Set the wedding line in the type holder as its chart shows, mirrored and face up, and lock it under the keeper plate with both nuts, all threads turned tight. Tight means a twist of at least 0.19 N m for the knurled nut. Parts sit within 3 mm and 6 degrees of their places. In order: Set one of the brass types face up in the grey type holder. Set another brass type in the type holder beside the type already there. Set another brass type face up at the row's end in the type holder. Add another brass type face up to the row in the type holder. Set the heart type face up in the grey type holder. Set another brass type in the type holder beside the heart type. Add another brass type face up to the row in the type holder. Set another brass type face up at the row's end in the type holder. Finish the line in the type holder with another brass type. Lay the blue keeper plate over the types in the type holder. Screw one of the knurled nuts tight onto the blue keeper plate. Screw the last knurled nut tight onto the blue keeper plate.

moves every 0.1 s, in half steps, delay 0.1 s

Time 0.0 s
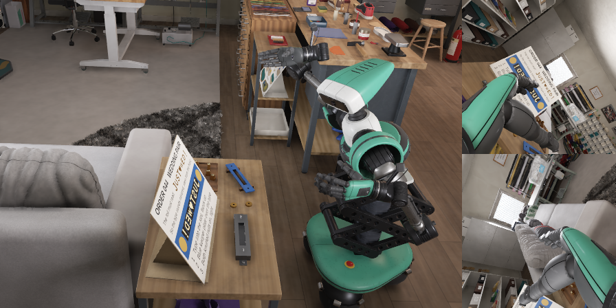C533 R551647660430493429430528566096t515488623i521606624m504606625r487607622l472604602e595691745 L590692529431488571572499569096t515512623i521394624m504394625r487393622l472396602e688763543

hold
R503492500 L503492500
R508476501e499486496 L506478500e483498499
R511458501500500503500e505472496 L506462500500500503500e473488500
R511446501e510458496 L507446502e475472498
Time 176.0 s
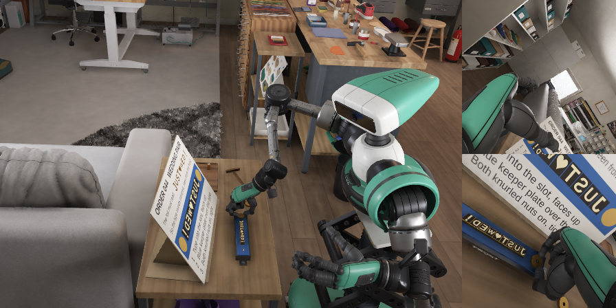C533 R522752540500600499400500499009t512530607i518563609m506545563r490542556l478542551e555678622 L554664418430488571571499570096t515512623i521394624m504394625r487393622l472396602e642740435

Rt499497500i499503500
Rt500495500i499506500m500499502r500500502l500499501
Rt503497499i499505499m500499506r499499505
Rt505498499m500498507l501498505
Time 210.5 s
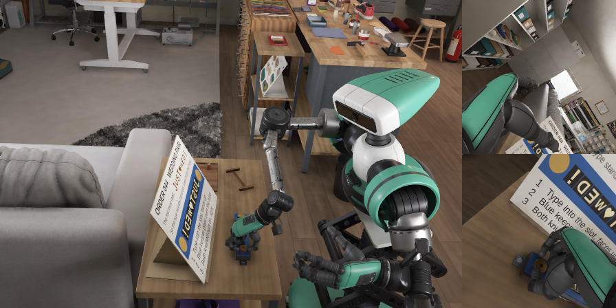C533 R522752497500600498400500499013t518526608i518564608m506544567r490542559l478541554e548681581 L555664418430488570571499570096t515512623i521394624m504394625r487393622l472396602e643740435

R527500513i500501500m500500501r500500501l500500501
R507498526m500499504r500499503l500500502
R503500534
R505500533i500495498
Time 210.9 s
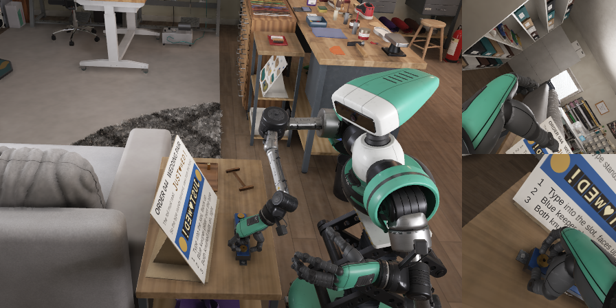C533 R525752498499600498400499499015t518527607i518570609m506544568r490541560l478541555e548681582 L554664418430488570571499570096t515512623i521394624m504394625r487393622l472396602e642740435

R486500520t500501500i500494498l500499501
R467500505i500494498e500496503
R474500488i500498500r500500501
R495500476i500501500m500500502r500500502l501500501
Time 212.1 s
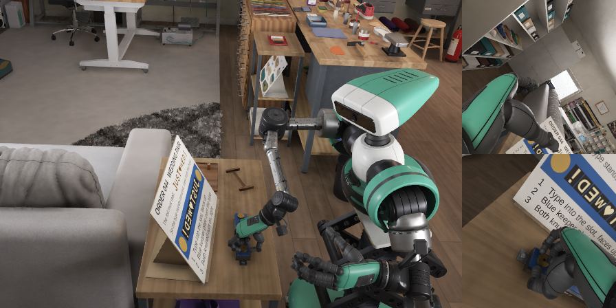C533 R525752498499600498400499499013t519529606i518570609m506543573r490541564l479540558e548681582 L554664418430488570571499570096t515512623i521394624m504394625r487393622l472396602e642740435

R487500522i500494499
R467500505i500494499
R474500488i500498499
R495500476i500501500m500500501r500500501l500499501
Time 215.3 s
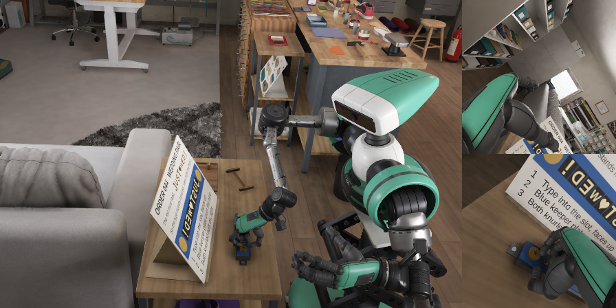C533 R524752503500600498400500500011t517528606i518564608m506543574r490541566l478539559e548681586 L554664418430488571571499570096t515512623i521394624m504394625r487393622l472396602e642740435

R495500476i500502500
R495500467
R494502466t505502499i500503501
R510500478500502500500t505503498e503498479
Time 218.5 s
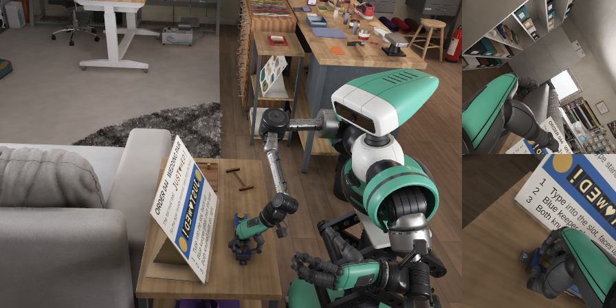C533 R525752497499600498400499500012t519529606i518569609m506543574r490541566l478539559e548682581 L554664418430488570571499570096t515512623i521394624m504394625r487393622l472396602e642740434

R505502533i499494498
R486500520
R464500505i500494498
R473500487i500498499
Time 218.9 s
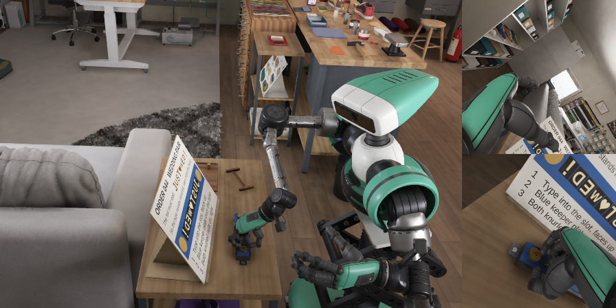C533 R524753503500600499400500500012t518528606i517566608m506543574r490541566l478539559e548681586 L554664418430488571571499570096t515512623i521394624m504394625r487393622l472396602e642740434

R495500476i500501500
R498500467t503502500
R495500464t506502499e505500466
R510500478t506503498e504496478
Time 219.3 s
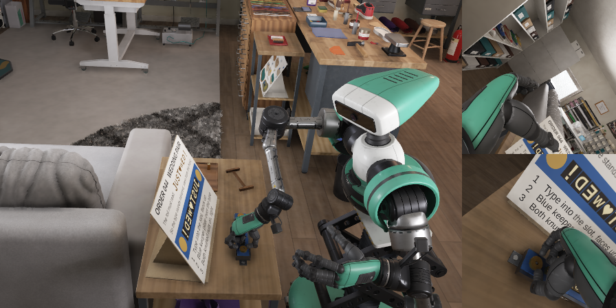C533 R522752500500600499400500499014t513526608i518566607m506543574r490541566l478539559e548682583 L555664419430488571571499570096t515512623i521394624m504394625r487393622l472396602e642740435

R529502496t504504498e502496493
R527502513t500502499
R507498526t499500500
R502500536t498499500
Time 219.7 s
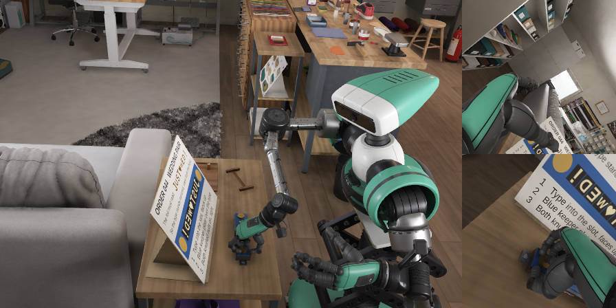C533 R525752497499600498400499500013t519529606i518569608m506543574r490541566l478539559e548681580 L554664418430488570571499570096t515512623i521394624m504394625r487393622l472396602e642740435

R508500533i500494499
R510500520
Ri500494498
hold
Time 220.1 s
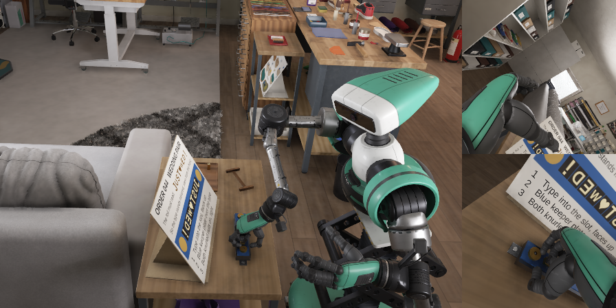C533 R526753503499600499400499500013t518528606i517567608m506543574r490541566l478539559e548681586 L554664419430488571571499570096t515512623i521394624m504394625r487393622l472396602e642740435

Ri501496498
R499500498
R479498497i501496499
R463498495i500496499
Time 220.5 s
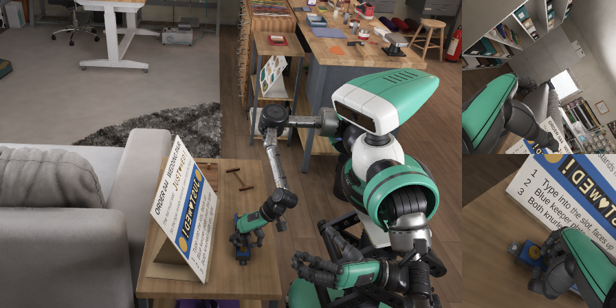C533 R526753503500600499400500500012t517528606i517566608m506543574r490541566l478539559e548681586 L554664418430488571571499570096t515512623i521394624m504394625r487393622l472396602e642740435

R474498486i500498500
R495500476i499502500e503498476
R495500467i500503501
R494502466t505502500
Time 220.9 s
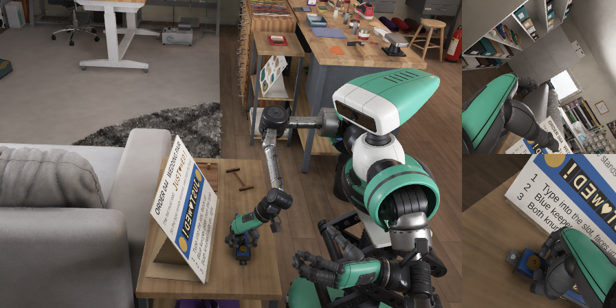C533 R522752501500600499400500500012t514526607i518563607m506543574r490541566l478539559e548681584 L555664419430488571571499570096t515512623i521394624m504394625r487393622l472396602e642740435

R510502481t505503499
R530502498t503504498
R526500512t500501499
R505498524t499500500
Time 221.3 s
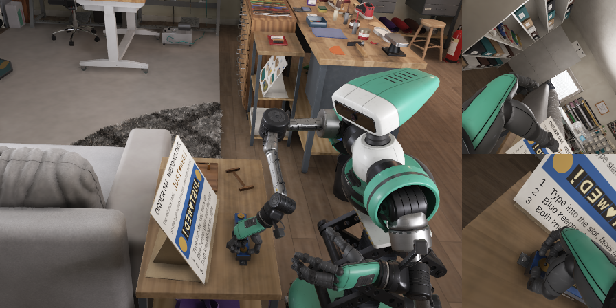C533 R524753496500600499400500500011t519528607i518566608m506543574r490541566l478539559e548682580 L554664418430488570571499570096t515512623i521394624m504394625r487393622l472396602e642740435

R502500536t498499500i499497499
R505500536i499495498e497490527
R487500522e498492515
R467500505i500495498e500498506
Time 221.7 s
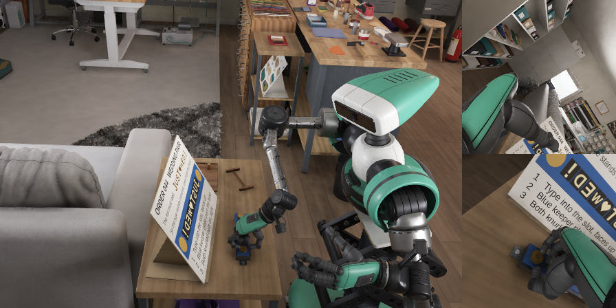C533 R525752502499600499400499500013t517528606i517569609m506543574r490541566l478539559e548681585 L554664418430488571571499570096t515512623i521394624m504394625r487393622l472396602e642740435

R473500487
R493500474i500501500
R498500467i500501501
R495500464t507502500
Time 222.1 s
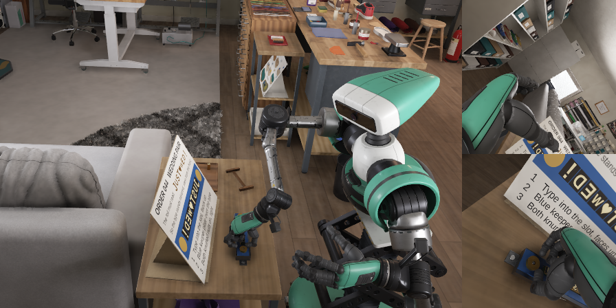C533 R521752501500600499400500500013t512526607i518565607m506543574r490541566l478539559e548681584 L554664419430488571571499570096t515512623i521394624m504394625r487393622l472396602e642740435

R511502477t507503498
R530502495t505504498
R527500513t501502499
R507498526t498500500e497490521
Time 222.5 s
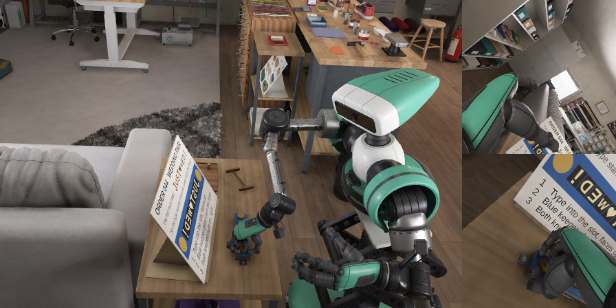C533 R524753496500600499400500500012t519528606i518566608m506543574r490541566l478539559e548682580 L554664418430488570571499570096t515512623i521394624m504394625r487393622l472396602e642740435

R500500537
R503502540i499495498
R486502526i499494497
R466500506i500494497
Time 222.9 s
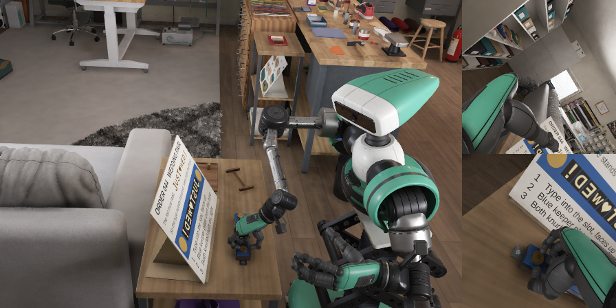C533 R525752502499600499400499500013t518528606i517570609m506543574r490541566l478539559e548681585 L554664418430488571571499570096t515512623i521394624m504394625r487393622l472396602e642740435

R473500487i500498499
R496500474i500500501
R498500467i500501501
R494502466t506503499i500501501e505500466
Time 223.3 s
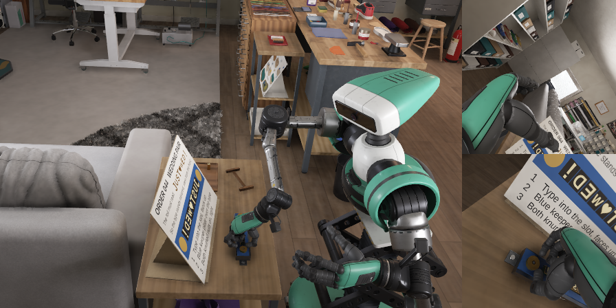C533 R522752501500600499400500500013t513526607i518565607m506543574r490541566l478539559e548682584 L555664419430488571571499570096t515512623i521394624m504394625r487393622l472396602e642740435

R511500477e503496476
R529500493t506504497e501496492
R526502512t502502499
R504498526t499500500
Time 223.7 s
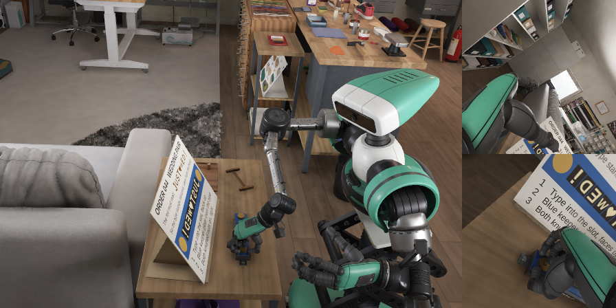C533 R525753496500600499400500500011t519528606i518566608m506543574r490541566l478539559e548681580 L554665418430488570571499570096t515512623i521394624m504394625r487393622l472396602e642741434

R500500537t498499501
R504500541503500500500t498497500i499498498
R497500524500486500500t499498500i499496498
R487500501500466500500t499498500i499496498
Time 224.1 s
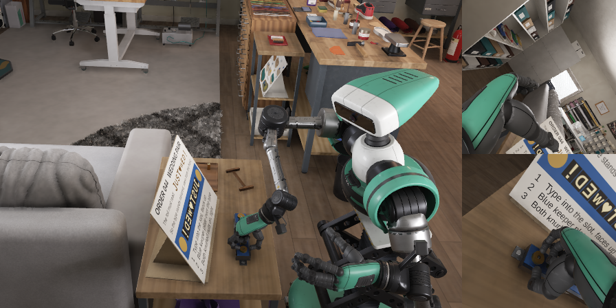C533 R525752502499600499400499499014t518528606i517570609m506543574r490541566l478539559e548681585 L554664418430488571571499570096t515512623i521394624m504394625r487393622l472396602e642740434

R484500488500444500500e499490535
R491500484500432500500t500499500i499500500e500488540
R496498490499434498500i500501500e502490541
R497498497497446500500
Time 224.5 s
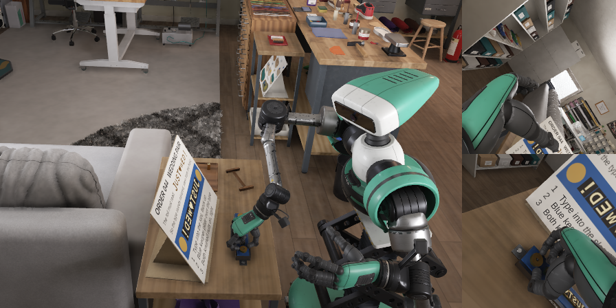C533 R523753500500600499407500464014t517526606i517567607m506543574r490541566l478539559e548679592 L554664418430488571571499570096t515512623i521394624m504394625r487393622l472396602e642740435

R497498500498468501500
hold
hold
hold
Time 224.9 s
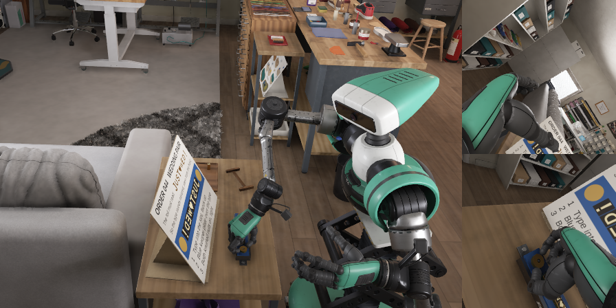C533 R522753500500600499419499441015t517526606i517568607m506543574r490541566l478539559e548679596 L554664418430488570571499570096t515512623i521394624m504394625r487393622l472396602e642740435

hold
R503500500502502499500t500502500i500498500
Rt500505500i500496500
Ri500496500
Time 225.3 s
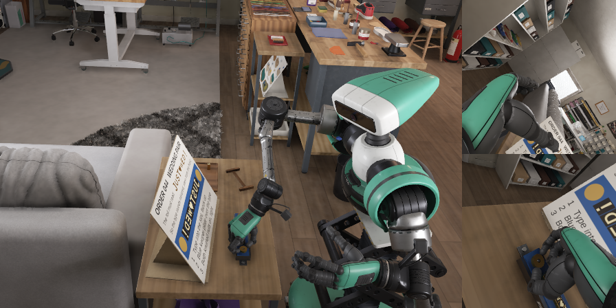C533 R523753500500600500419500442014t517527606i517567607m506543574r490541566l478539559e548679596 L554664418430488571571499570096t515512623i521394624m504394625r487393622l472396602e642740435

Ri500495500
Rt501502499i501496499
Rt501511495i502488494m500500497r500500498l501501498
Rt502520489i504481487r500500497
R502500499t503523487i505479486m500500497l501501497
Rt503524486i505477485m500500497r500500497
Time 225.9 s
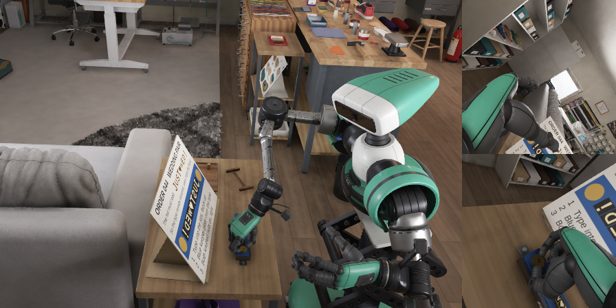C533 R523753500500600500419500442009t518530606i518564608m507543572r490541564l479539558e548679596 L554664418430488571571499570096t515512623i521394624m504394625r487393622l472396602e642740435

R502500499500502500500m500500497r500500497l500500498
R500500500500508500500m500500497l500500498
R500500500500520500500t503524486i505476485m500500497r500500497l500500498
R500500500500534500500
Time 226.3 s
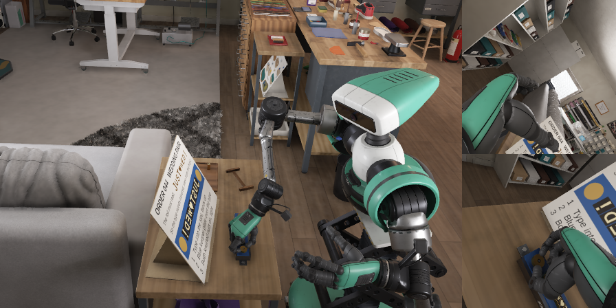C533 R523753500500600500417500444009t517530606i518565608m507543568r490541561l479540555e548679595 L554664418430488571571499570096t515512623i521394624m504394625r487393622l472396602e642740435

R500500500500548500500m500500497r500501497l500501498e499502466
R501502502500558500500
R501502502500562500500
R501502502500564500500m500501498r499501498l500501498e503508446
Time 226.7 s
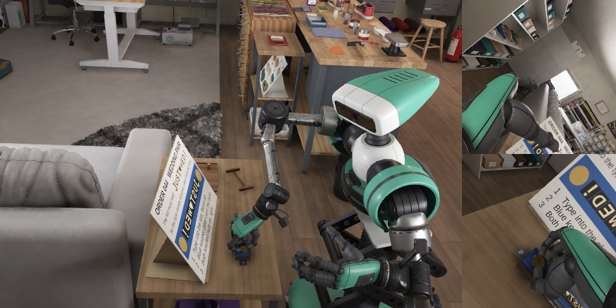C533 R523752500501600499404500473009t515530607i518564608m507543565r490541558l479541553e548680589 L554664418430488570571499570096t515512623i521394624m504394625r487393622l472396602e642740435

R501500502501564502500
R501500502501562502500
R501500502500556500500e507534457
R501500502500550500500e508550466
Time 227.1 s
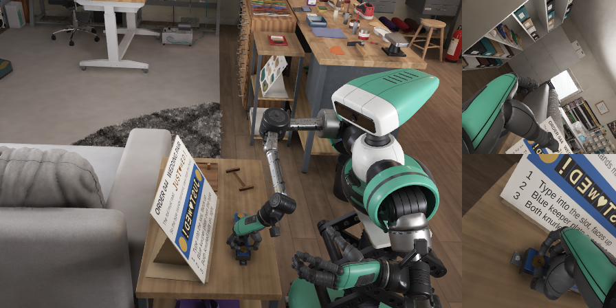C533 R523752499500600499402500518009t514530607i519564608m507544563r490542556l478542551e548682578 L554664418430488570571499570096t515512623i521394624m504394625r487393622l472396602e642740434

R501500502502536499500e509544476
R501502502500520500500t508524485m500501500r500501500
R503502503500508500500
hold
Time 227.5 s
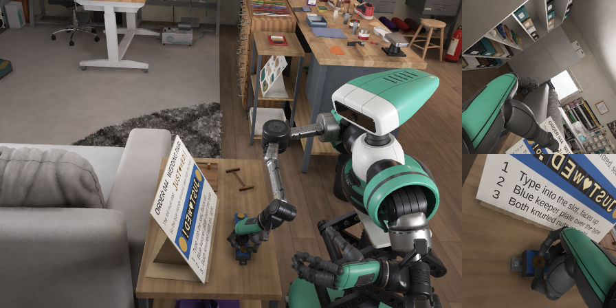C533 R523752499500600499410500543009t513530607i519564608m507545563r490542556l478542551e550690573 L554664418430488570571499570096t515512623i521394624m504394625r487393622l472396602e642740435

hold
R501500502500508500500e502516496
R501500502500516500500e505526490
R503500500500526500500
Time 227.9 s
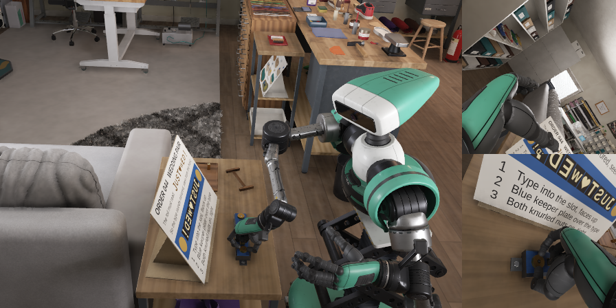C533 R523752500500600499411500546010t514530607i519564608m507545563r490543556l478542551e550691573 L554664418430488570571499570096t515512623i521394624m504394625r487393622l472396602e642740435

R503500500500532500500e510522475
R501500502500524500500
Rt509525485
R501500502500504500500
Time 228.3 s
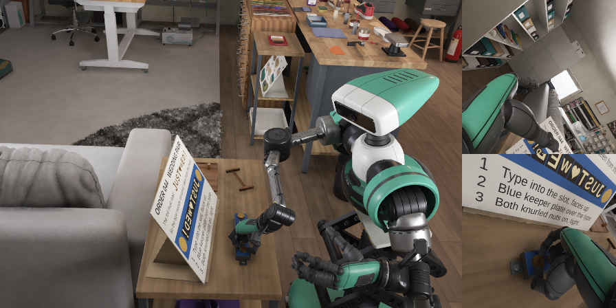C533 R523753500500600499421501561010t514530607i519564608m507545563r490543556l478542551e551695569 L554664418430488570571499570096t515512623i521394624m504394625r487393622l472396602e642740435

hold
hold
R500500500500506500500
R500500500500514500500
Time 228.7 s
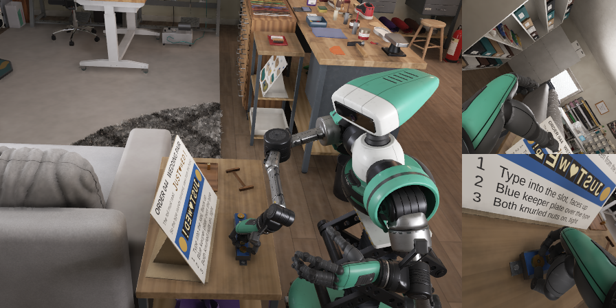C533 R524752500500600499422501562010t514530607i519564608m507545563r490543556l478542551e552696569 L554664418430488571571499570096t515512623i521394624m504394625r487393622l472396602e642740434

R502500499500524500500
R503500500500530500500
R502502499500522500500t510525484i504477485
R499502498500510500500
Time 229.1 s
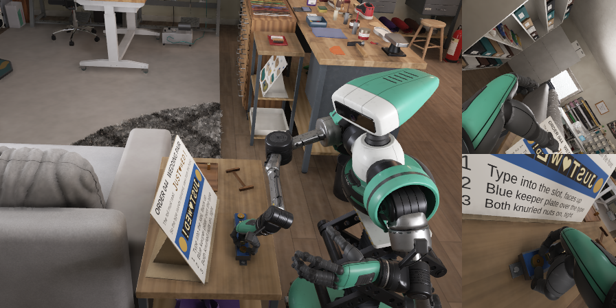C533 R524752500500600499431501573009t514530607i519564608m507545563r490543556l478542551e553697565 L554664418430488571571499570096t515512623i521394624m504394625r487393622l472396602e642740435

hold
hold
R500500500t509520489i503483490
R500500500499500498500t503507497i501493497
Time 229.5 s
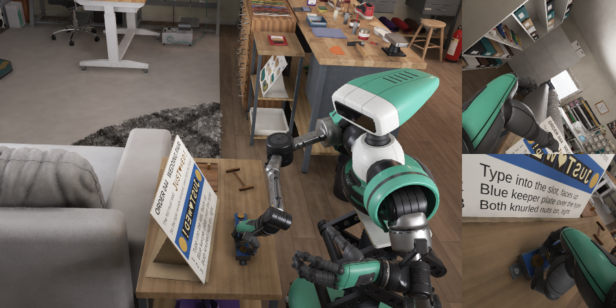C533 R524753500500600499434501575009t514530607i518563608m507545563r490543556l478542551e553697564 L554664418430488571571499570096t515512623i521394624m504394625r487393622l472396602e642740435

R500498500t500499500i500501500
Rt499498500
Rt499497500i499502500
Rt500497500i500503500
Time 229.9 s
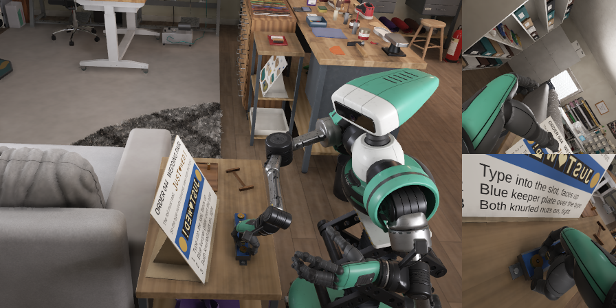C533 R524752500501600498434502575011t514529607i518564608m507545563r490543556l478542551e553697565 L554664418430488571571499570096t515512623i521394624m504394625r487393622l472396602e642740434

Rt500496500i499506500m500499502r500499501l500499501
Rt502497500m500499505r500498504
Ri499502500m500498507l501498505
R500498500t503498499i500501499m500499507r500499507l501499504
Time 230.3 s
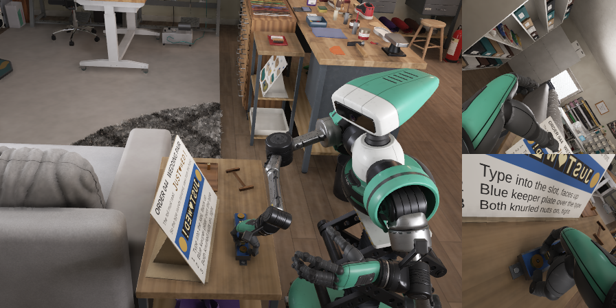C533 R524752500501600498434502575018t514525607i517570608m507544566r490541558l478541552e553697565 L554664418430488571571499570096t515512623i521394624m504394625r487393622l472396602e642740434

R500494500t501493500i499506499m500500506
R500490500t499488505i498512505r500500504l501499503
R500478503500496503500t498488508i498513509r500500502
R498466507501486507500t499492507m500500501r500500502l500499502
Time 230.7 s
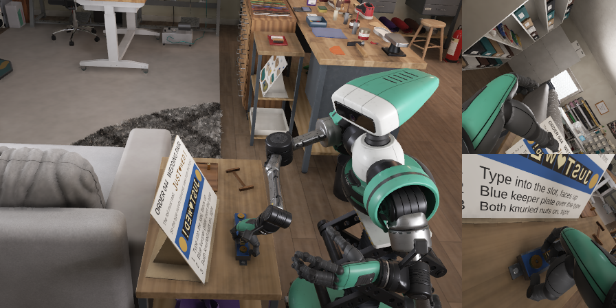C533 R524751500500600498434502575030t515516610i516579611m507544573r490541564l479539557e553697565 L554664418430488571571499570096t515512623i521394624m504394625r487393622l472396602e642740434

R495452515503466516500t499496503l500500502
R491442524505446524500t500498502e476442561
R488434535503426534500e474410595
R487430543499416538500t501500501e480412626
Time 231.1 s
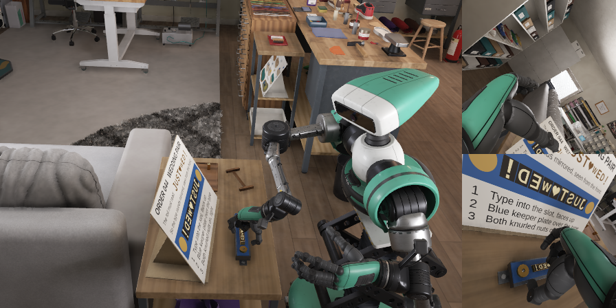C533 R522740503486599499415489552040t514509615i515584616m507544574r490541566l479539559e550690573 L554664418430488571571499570096t515512623i521394624m504394625r487393622l472396602e642740435

R489436542493420535500e494446638
R491446535490434528500
R494462524492456518500
R498482513495476510500
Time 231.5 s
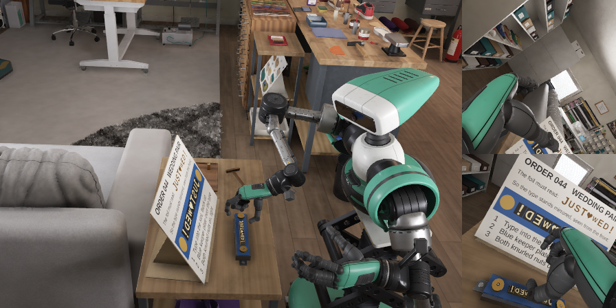C533 R519727511467593482406467504039t515510616i515584616m507544574r490541566l479539559e548676600 L554664418430488571571499570096t515512623i521394624m504394625r487393622l472396602e642740435

hold
R500498500
R500498500
hold
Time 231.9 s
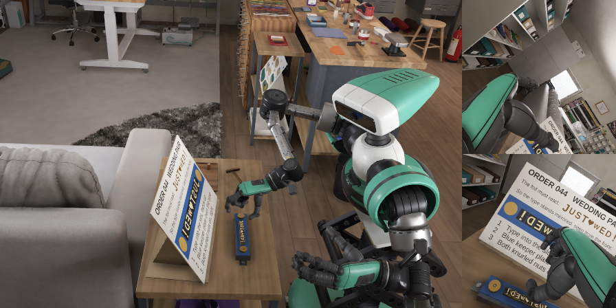C533 R519726512466592479406465498039t515510616i515584616m507544574r490541566l479539559e550676606 L554664418430488570571499570096t515512623i521394624m504394625r487393622l472396602e642740435

hold
hold
hold
hold
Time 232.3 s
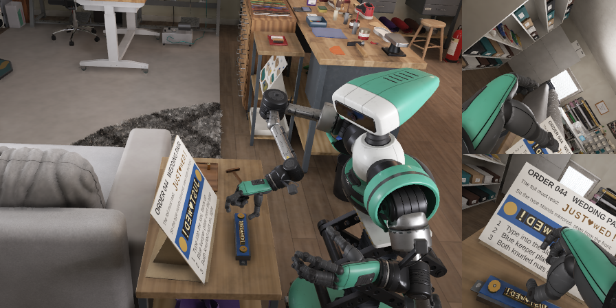C533 R519725512466592479406465498039t515510616i515584616m507544574r490541566l479539559e550676606 L554664418430488571571499570096t515512623i521394624m504394625r487393622l472396602e642740435

hold
hold
hold
hold
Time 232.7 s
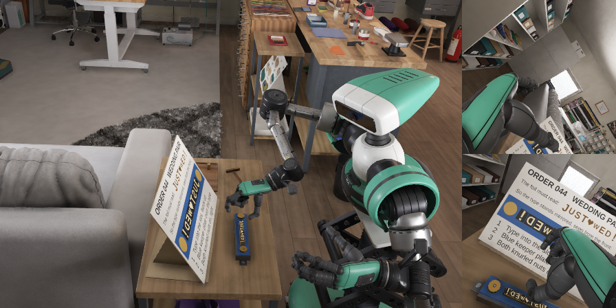C533 R519725512466592479406465498039t515510616i515584616m507544574r490541566l479539559e550676606 L554664418430488571571499570096t515512623i521394624m504394625r487393622l472396602e642740435

done
